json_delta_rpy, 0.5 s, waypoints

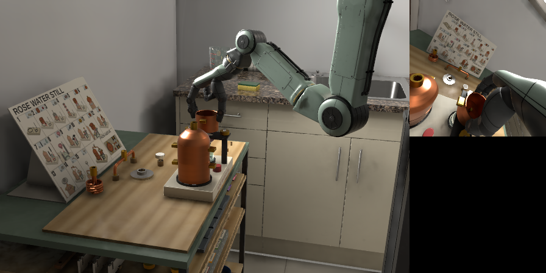R 488 -192 1060, 2 -1 -100, 96 -27 2, 63, tips 20 15 149, 31 98 150, 8 97 150, -14 51 67. Base. Camera 137 1228 1504, 23 -91 -33, -97 -25 1

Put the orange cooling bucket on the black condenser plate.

{"arm": {"position": {"x": 0.3, "y": -0.3, "z": -10.3}, "grip": 0.43, "thumb": {"thumb_x": 1.9, "thumb_y": 28.3, "thumb_z": -4.6}, "index": {"index_x": -1.4, "index_y": -16.4, "index_z": -2.0}, "middle": {"middle_x": -0.2, "middle_y": -14.4, "middle_z": -3.2}, "ring": {"ring_x": 0.0, "ring_y": 0.0, "ring_z": -0.1}}}
